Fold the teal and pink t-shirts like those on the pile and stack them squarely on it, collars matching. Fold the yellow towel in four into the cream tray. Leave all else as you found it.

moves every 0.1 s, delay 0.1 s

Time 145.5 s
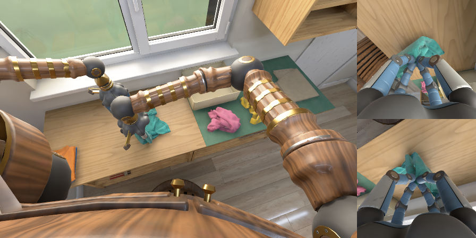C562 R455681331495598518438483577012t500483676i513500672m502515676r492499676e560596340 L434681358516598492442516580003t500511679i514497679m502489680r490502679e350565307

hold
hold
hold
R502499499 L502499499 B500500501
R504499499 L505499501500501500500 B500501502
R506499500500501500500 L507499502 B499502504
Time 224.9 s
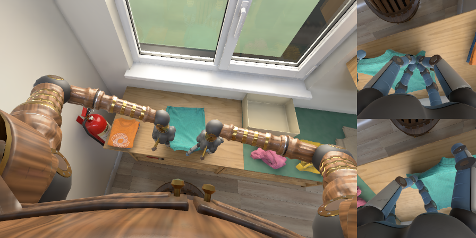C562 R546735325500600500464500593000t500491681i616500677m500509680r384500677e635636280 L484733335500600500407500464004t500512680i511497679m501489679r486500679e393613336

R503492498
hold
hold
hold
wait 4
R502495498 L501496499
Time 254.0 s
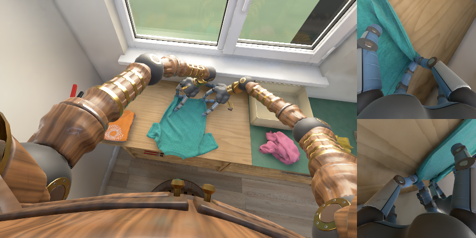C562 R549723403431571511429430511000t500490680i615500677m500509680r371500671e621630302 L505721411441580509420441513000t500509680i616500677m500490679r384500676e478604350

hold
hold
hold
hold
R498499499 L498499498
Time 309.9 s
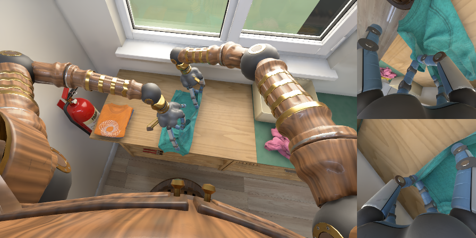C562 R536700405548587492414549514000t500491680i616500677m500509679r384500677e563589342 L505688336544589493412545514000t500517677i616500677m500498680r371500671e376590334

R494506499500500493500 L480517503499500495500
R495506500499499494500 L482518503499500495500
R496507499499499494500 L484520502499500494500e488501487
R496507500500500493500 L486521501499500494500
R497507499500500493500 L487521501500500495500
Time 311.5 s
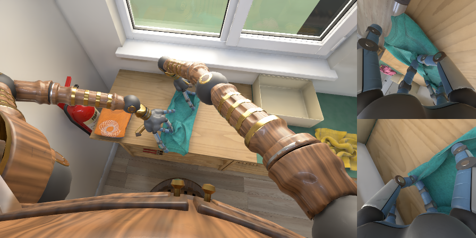C562 R532707406564576490425565512000t500491680i616501677m500509679r384500677e533604331 L493705339558581491420558512000t500517677i616500677m500498680r371500671e366594322

hold
hold
L504500498
L507501497
L509501497
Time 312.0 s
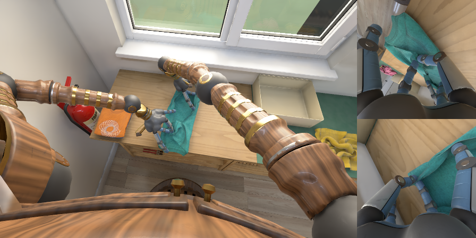C562 R532707406564576490425564512000t500491680i616501677m500509679r384500677e533604331 L494705339558581490420559513000t500517677i616500677m500498680r371500671e367594323

L509501497
L508500497
L508500498
L505500498
hold
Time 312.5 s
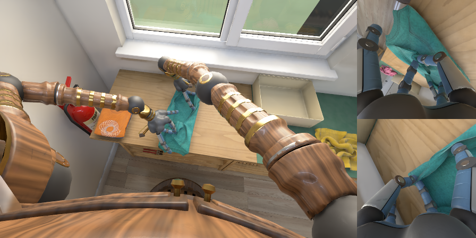C562 R532707406564576490425564512000t500491680i616501677m500509679r384500677e533604331 L498705338558581490420559513000t500517677i616500677m500498680r371500671e369597324

hold
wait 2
Rt500528480m500463471 Lm500536471
R503497496t500519486i508499497m500474480r492500496 Lt500485491i508500496m500524481r495500497
R504496496t500498496i520499489m500497494r483500491 Lt500498498i517500491m500498494r490500493
Rt500483501i526500483m500514500r478500487 Lt500507502i521500487m500480500
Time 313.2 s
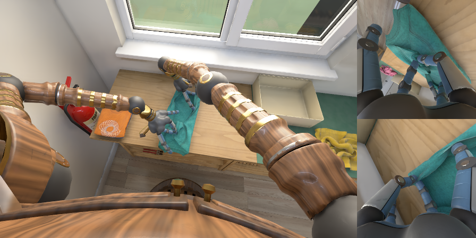C562 R532707406564576490425564512000t500490680i618500676m500509679r382500676e534604332 L498706338558581490420559513000t500517677i617500677m500498679r371500671e369597324

R503497496t500485500i521500485m500518501r481500487 Lt500510503i518500488m500474502r486500488
R503496496t500488500m500517503r487500490 Lt500509503i515500489m500479502
R503496497t500497500m500508502r492500493 Lt500503501m500492501r490500492
R503497497t500501500i501500499m500502501 Li504500496r493500494
R503497496t500501500 Li502500498m500502500
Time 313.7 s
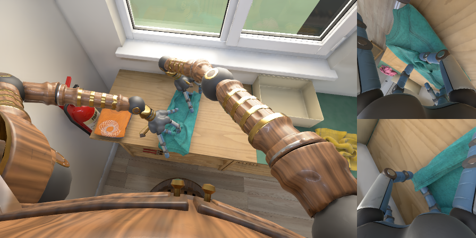C562 R533706405564576490425564512032t500474679i646500658m500526679r356500659e538602334 L498706338558581490420559513032t500525679i644500659m500474679r357500660e369597324

R503497497r497500497 Li503500497
Rr496500496 Li505500496
R502498497500500501500
R501498497501500504500 L500498499501500503500i502500498
R500499497501500507500 L499497499501500506500
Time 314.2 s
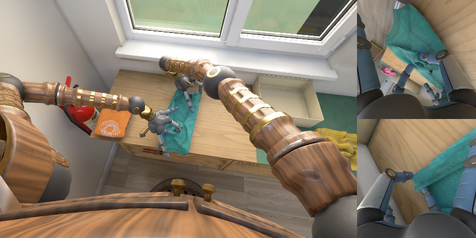C562 R534705405563577490424564512031t500475679i646500658m500525679r357500660e543600336 L498706338557581490420558513030t500525679i646500657m500475679r354500657e370597324

R500500498502500511500 L499497499502500509500
R499500499502501515500e538484511 L498497499502500511500
R499500499502501517500 L497496499502500513500
R499500499503500518500 L497497499502500515500
R499501499503500519500 L498499499503500516500
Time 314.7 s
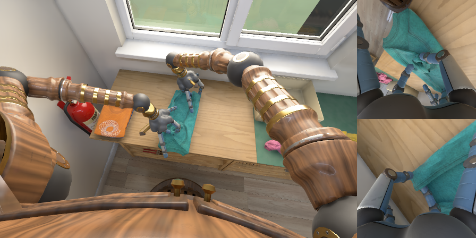C562 R532706405543590493411543515031t500475679i646500658m500525679r357500660e566591342 L495704338540591493410541514030t500525679i646500657m500475679r354500657e375595331

R499502499503500520500r495500496 L499501499503500518500
R499503499503500520500e543502496 L499502499503500519500
R499503499503500519500r498500498 L500503499503500518500
R498502500502500517500 L500504499503500517500
R497502499502500515500 L499504499503501516500
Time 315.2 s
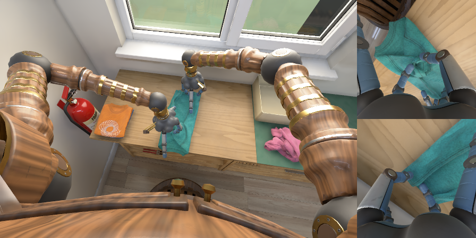C562 R529708405509600499402509516031t500475679i646500658m500525679r354500657e589591339 L493706338509600498402509515030t500525679i646500657m500475679r354500657e394593346

R497501499502500512500 L499502499502501513500
R497500500502500509500 L500501499501500510500e527497514
R498500499501500505500
hold
hold
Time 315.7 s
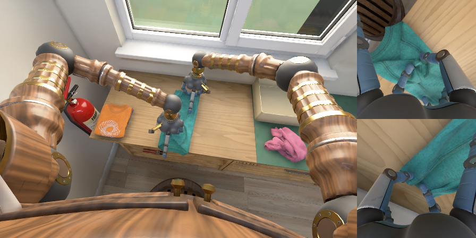C562 R526709406493600502402493516031t500475679i646500658m500525679r354500657e597594336 L492707339491600501402491516030t500525679i646500657m500475679r354500657e405592351

hold
R500499499
hold
L500500499
hold
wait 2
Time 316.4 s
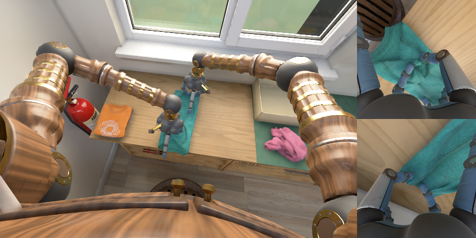C562 R527709406493600501402493516031t500475679i646500658m500525679r354500657e597594336 L492707339491600501402491516030t500525679i646500657m500475679r354500657e405592351

R500491498500500498500 L500492499500500498500
R499484498499500497500e492489506 L499484499500500496500
R498480497499500496500 L498480499500500495500
R498479496499499495500 L497481499499501494500
R503481491 L494485500499502496500
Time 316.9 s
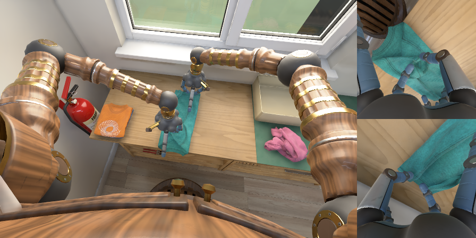C562 R526701405499600500401499516031t500475679i646500658m500525679r354500657e596588338 L491699339499600500401499516030t500525679i646500657m500475679r354500657e397588349

R507484485500498499500 L492489499500503499500
R513487478500498500500 L490491498500503500500
R515488472500498500500e524489494 L487492497500503501500
R517489467500498500500e527488492 L483493497500504501500
R517490464499498500500e528489490 L482494497500504500500
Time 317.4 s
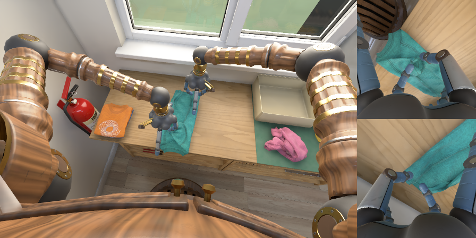C562 R531695395500600501401500512031t500475679i646500658m500525679r354500657e605582336 L485695338500600500402500522030t500525679i646500657m500475679r354500657e391583347

R517491463499498500500 L482495497500503500500
R516493462499497500500 L482495497500503500500
R513495463 L484495497500503500500e489486495
R511496465499498500500 L486496497500503500500e492487496
R508496466499498500500 L488496496500503501500e493492496
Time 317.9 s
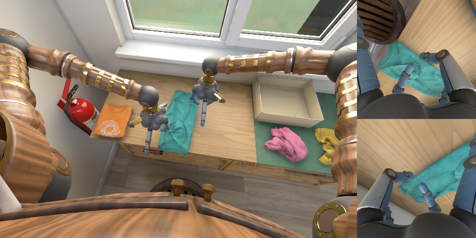C562 R539691375500600501400500508031t500475679i646500658m500525679r354500657e622577330 L475693337500600500404500528030t500525679i646500657m500475679r354500657e383576343

R506497468499498500500 L490495496500503501500e493494496
R504497468499498500500 L490496496500503500500e493492496
R504497468499498500500 L490496496500502500500
R504497467499498500500e509497494 L490496496500502500500
R503497467e507497495 L491496496499503500500
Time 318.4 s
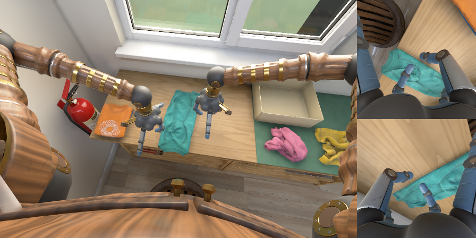C562 R542689355500600501400500504031t500475679i646500658m500525679r354500657e631574324 L469690336500600501406500534030t500525679i646500657m500475679r354500657e377571339

R502497466500498500500e508499494 L492497496500503500500
R502498466e506499495 L492497496500502500500
R501499465499498500500 L492497496500502501500
R500499466499498500500 L493497496500502501500
R499499468 L494498495500502500500
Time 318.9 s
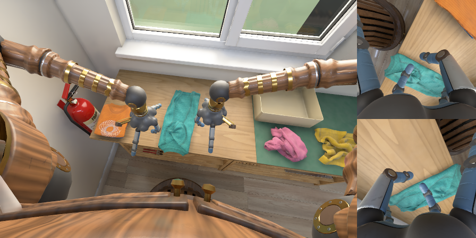C562 R543689339500600501400500501031t500475679i646500658m500525679r354500657e635573321 L464689334500600500407500538030t500525679i646500657m500475679r354500657e374568338

R498499471500499500500 L495498496500502500500
R497499476500498500500 L496498497500502500500
R498500482 L498499497
R500500491 L499499498
R500499497499500500500
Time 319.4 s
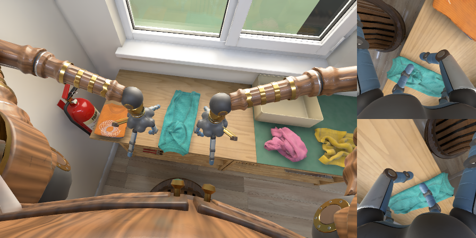C562 R542689326500600501400500499031t500475679i646500658m500525679r354500657e637576320 L462689333500600500409500540030t500525679i646500657m500475679r354500657e372566336

R500499499
hold
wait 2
R501500499
R502500499
hold
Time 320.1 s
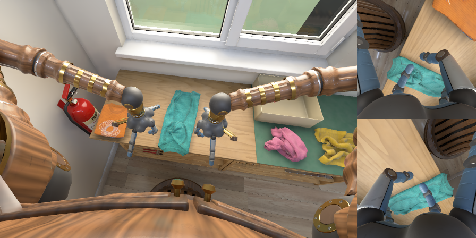C562 R542689326500600500400500499031t500475679i646500658m500525679r354500657e637576320 L462689333500600500409500540030t500525679i646500657m500475679r354500657e372566336

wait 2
Lt500504502i498500502m500495502r502500502
Lt500524507i490500508m500475507r510500508
Lt500549508i477500515m500445507r523500515
Lt500565500i470500517m500429499r529500517
Lt500550495i475500513m500441493r525500513
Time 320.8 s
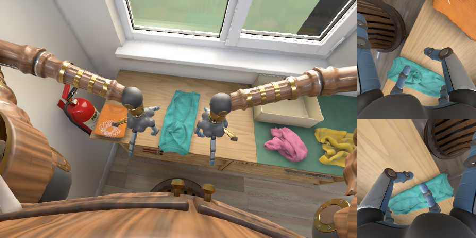C562 R542689326500600500400500499031t500475679i646500658m500525679r354500657e637576319 L462689333500600500409500540083t500552687i635500666m500450686r365500666e372566336

Lt500533492
Lt500517495
Lt500509497
hold
Rt500499500 Lr501500500
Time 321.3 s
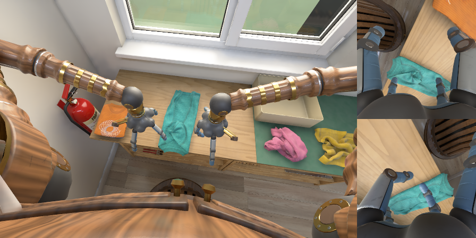C562 R542689326500600500400500499031t500475679i646500658m500525679r354500657e637576319 L462689333500600500409500540196t500609679i610500679m500391679r389500679e372566336

Rt500486505i494500505m500514505r506500505
Rt500462508i483500513m500542508r518500513 Lt500499500
Rt500435504i471500518m500563504r529500518
Rt500441498i471500516m500567495r529500516
Rt500457492m500546492r519500509
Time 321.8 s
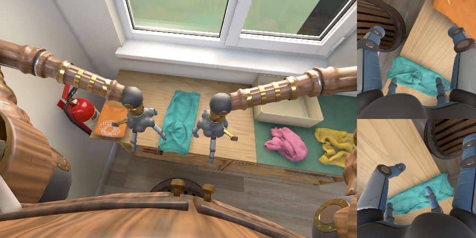C562 R542689326500600500400500499110t500434687i629500670m500564687r371500670e637576319 L462689333500600500409500540196t500610679i610500679m500391679r391500679e372566336

Rt500479493
Rt500490496
hold
Rt500499500i499500500
R500500498e498497502 L501500499
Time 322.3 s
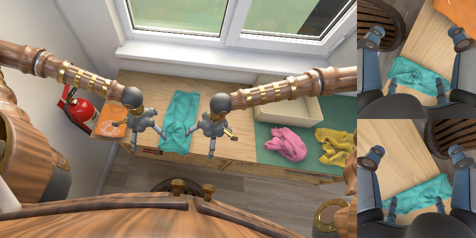C562 R542689326500600500400500499195t500390679i611500679m500609679r390500679e637576319 L462689333500600500409500540196t500609679i610500679m500391679r391500679e372566336

Re498496502
R501500499e498497501 L500500499e503499502
Re498498500 Le503498502
R500500499e498497500 Le503498501
Re497495500 L501500498e503498501
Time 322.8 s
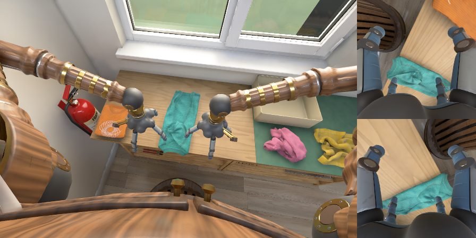C562 R542692326500600500400500499195t500390679i610500679m500609679r390500679e636577320 L462692333500600500409500540196t500609679i610500679m500391679r391500679e373568336

Re496495500 Le504497501
Re496494499 L500500499e504496501
Re496494499 Le504496501
Re497494499 Le504496501
Re497494499 Le504496501
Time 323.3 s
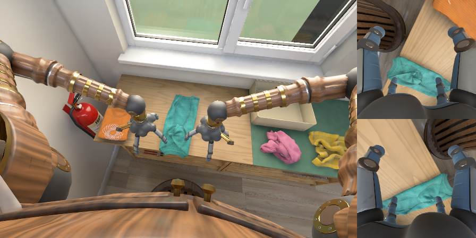C562 R542703326500600500400500499195t500390679i610500679m500609679r390500679e634585319 L462703333500600500409500540196t500609679i610500679m500391679r391500679e375577336

Re497494499 Le503496500
R501499499e497495499 L501498499e503497500
Re498496500 Le503497501
Re499497500 Le502498501
hold
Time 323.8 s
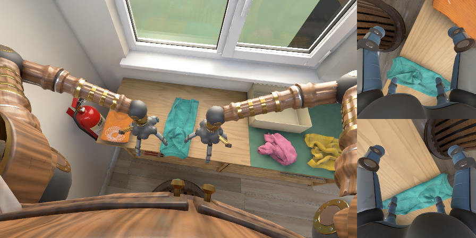C562 R542710326500600500400500499195t500390679i610500679m500609679r390500679e633590319 L462710333500600500409500540196t500609679i610500679m500391679r391500679e375583336

hold
hold
hold
R500498499t500504500i496500500m500496500r504500500 L500499498500501500500t500496500i496500500m500503500r504500500
Rt500510500i490500500m500491500r510500500 L500499498500502500500t500491500i490500500m500509500r509500500
R500499498500499500500t500512500i489500500m500489500r512500500 Lt500489500i489500500m500511500r511500500
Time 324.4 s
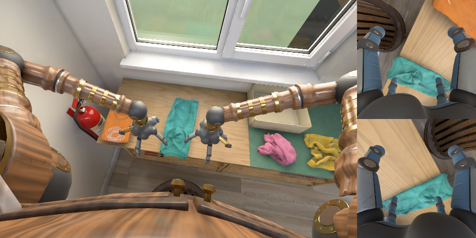C562 R542711326500600500400500499195t500391679i608500679m500608679r391500679e633590319 L462711333500600500409500541196t500608679i609500679m500392679r392500679e375583336

Rt500509500i489500500m500490500r511500500 L501499499500501500500t500491499i490500499m500510499r511500499
R500500499500498500500t500506500i489500500m500490500r511500500 L502499499t500493499i490500499m500510499r510500499
R499500499t500505500i489500500m500490500r511500500 L502499499500501500500t500495500i489500500m500510500r511500500
R499500498500498500500t500506500i489500500m500490500r511500500 L501499498500502499500t500494500i488500500m500511500r512500500
R498500498501497501500t500507500i489500500m500490500r511500500 L501500498500502499500t500493500i488500500m500512500r512500500
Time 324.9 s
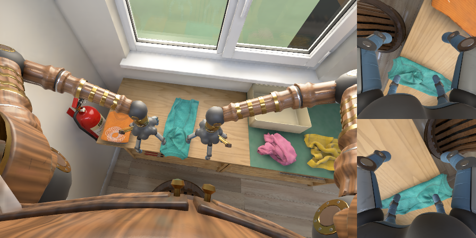C562 R542711326500600500400500496165t500406679i590500679m500591680r410500679e632590320 L462711333500600500410500543164t500593679i590500679m500409679r410500679e376583337

R498500498501497501500t500508500i489500500m500490500r511500500 L502500498500502500500t500492500i488500500m500511500r512500500
R498500497500497501500t500508500i489500500m500490500r511500500 L503500497500503500500t500492500i488500500m500512500r512500500
R497500498500497501500t500508500i489500500m500490500r512500500 L503501497500503499500t500491500i488500500m500512500r512500500
R497501498500497500500t500509500i489500500m500489500r512500500 L503501498501503499500t500491500i488500500m500512500r512500500
R496501497500497500500t500509500i488500500m500489500r512500500 L503501498501503499500t500491500i488500500m500512500r512500500
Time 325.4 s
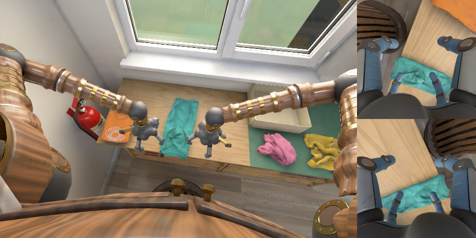C562 R540711325498600500401499490134t500420679i571500679m500574679r429500679e631590320 L463711332501600500412501548130t500579679i570500679m500430679r431500679e376583337

R496501497500496501500t500509500i488500500m500488500r512500500 L503501497500503499500t500491500i488500500m500512500r512500500
R496502497501496501500t500509500i488500500m500488500r512500500 L503502497500503500500t500489500i488500500m500512500r512500500
R496502497501496501500t500511500i487500500m500487500r512500500 L504502497500504500500t500488500i488500500m500512500r512500500
R495502497500496501500t500512500i487500500m500487500r513500500 L504502497500504499500t500488500i488500500m500513500r512500500
R495502497500496501500t500512500i487500500m500487500r513500500 L504502497500504499500t500488500i488500500m500513500r512500500
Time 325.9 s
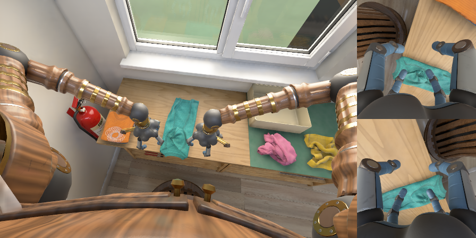C562 R538712324497600501401498483104t500434679i554500679m500557680r446500679e630590321 L465713331502600500415502553099t500564679i553500679m500446679r447500679e378583338

R494503497500495501500t500513499i487500499m500486499r513500499 L505502496500504499500t500488500i488500500m500513500r512500500
R494503497501495501500t500513499i487500499m500486499r513500499 L505502496500504499500t500488500i488500500m500513500r512500500
R494502496501495501500t500513500i487500500m500487500r512500500 L505503496500504499500t500488500i488500500m500513500r512500500
R494502496500495500500t500511500i488500500m500488500r511500500 L505503497500504500500t500488501i488500500m500512500r512500500
R493503496500495500500t500512500i495500500m500494500r505500500 L505502497500504500500t500488500i494500499m500507499r506500499
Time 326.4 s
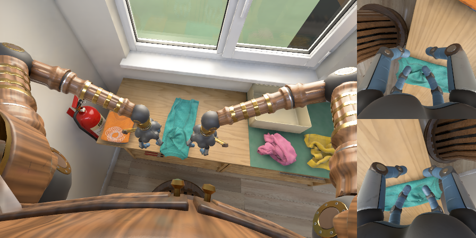C562 R534714323496600501403496474062t500455679i535500679m500537679r465500679e627591323 L467714330504600499420504560059t500544679i535500679m500466680r465500679e380584339

R493503496501495501500t500512500i496500500m500494500r505500500 L505503497500504499500t500488500i495500500r504500500
R493503496501496501500i499500500m500499500r501500500 L506503496501504499500t500497499i494500498m500506498r506500498
R493503496500496501500t500505497i488500495m500488495r512500495 L506503496501504499500t500491495i482500492m500517492r517500492
R492503496500495501500t500502500i499500500m500498500r501500500 L506503495500504499500t500496500i500500501m500500501r500500501
R492503496501495501500t500503499i496500498m500495498r504500498 L505503496500504499500t500492498i493500497m500506497r507500497
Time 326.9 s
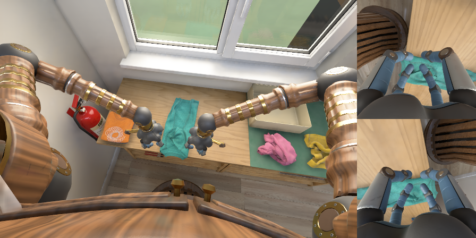C562 R530716322495600501406495466036t500471678i525500678m500527678r475500678e623593325 L470716329505600500425504566031t500530677i522500676m500479676r479500676e383586341

R492504496501495501500t500511496i487500493m500486493r513500493 L505503496500504499500t500504503i508500504m500491504r492500504
R493504496501495501500t500500501i503500501m500502501r497500501 L506503496500504499500t500501501i502500501m500497501r498500501
R493503496501495501500t500500501i501500501m500500501r499500501 L506503495500504499500t500502502i507500503m500493503r493500503
R493503496500496501500t500496503i510500505m500510505r490500505 L506503495500504499500
R493503496500496501500 L506503496501504499500
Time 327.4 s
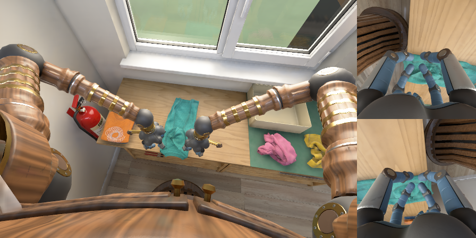C562 R525718320493600502410494457027t500475678i521500676m500521677r479500676e619595326 L473718327507600499430506571032t500527679i523500678m500476678r477500678e385587342

R493503497501496501500 L506503497501503500500
R494503496501496501500e491500504 L505503497500503500500
R494503496500496501500 L505503497500504499500
R494503497500496501500 L505503496500503499500
R494503496501497500500 L505502496500503499500
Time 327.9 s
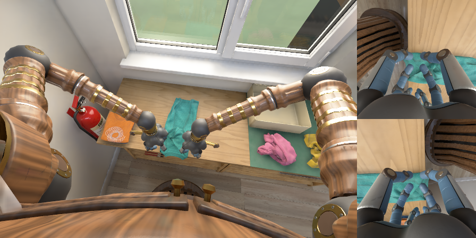C562 R521721319491600501414493450034t500473679i526500679m500527679r473500679e615596328 L476721325509600499436507576034t500527679i526500679m500474679r474500679e388589343

R494502496501497500500 L504502497501503499500
R495502497500497501500 L504502497501502500500
R495502497500497501500 L504502496500502500500
R496501497 L504502497500502500500
R497501498501498500500 L503501497500502500500
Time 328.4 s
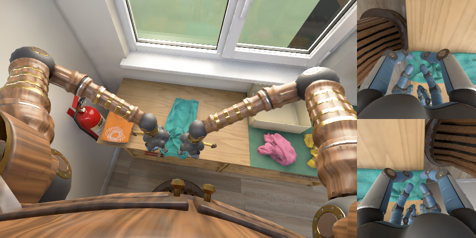C562 R518723317490600501417493444034t500473679i526500679m500527679r473500679e611598330 L478723324510600499440507580034t500527679i526500679m500474679r474500679e391591344

R497501498501498500500 L503500497500502499500
R498501498500498501500 L503500498
R498500498 L502501498500501500500
L502500498
hold
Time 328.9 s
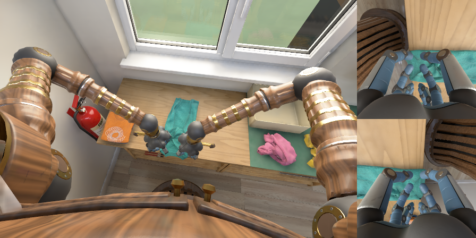C562 R516723317490599501419492442034t500473679i526500679m500527679r473500679e611598330 L480723323510599498442507581034t500527679i526500679m500474679r474500679e391592345

R500499499501499500500
hold
R500500499500500500500
hold
R501500499 L501500499
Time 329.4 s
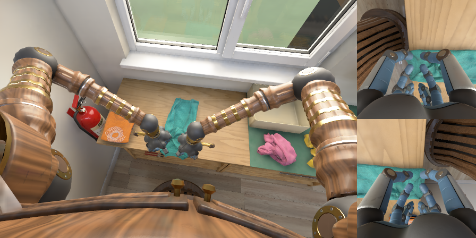C562 R516723317490599502419493441034t500473679i526500679m500527679r473500679e610598330 L480723323510599498442507581034t500527679i526500679m500474679r474500679e392592345

R502502498 L500503499
R502506498500500499500 L499506499501500501500
R502510499500500498500 L498510499501500502500
R502514499500500498500 L498513499500500502500e502515495
R502516499500500498500 L499515499500500502500e497523489
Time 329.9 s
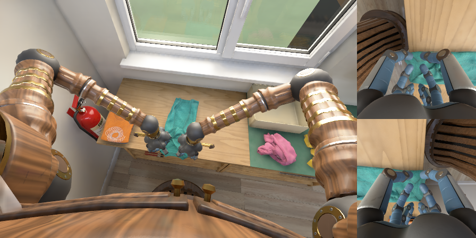C562 R516727317492600502419494441034t500473679i526500679m500527679r473500679e608601330 L479727323508600499442506581034t500527679i526500679m500474679r474500679e392596344

R501515498500500498500 L500515499501500502500e500520492
R501511498500500498500 L501511498501500502500e505512498
R501507498 L501507498
R501504499500500499500 L501504499
hold
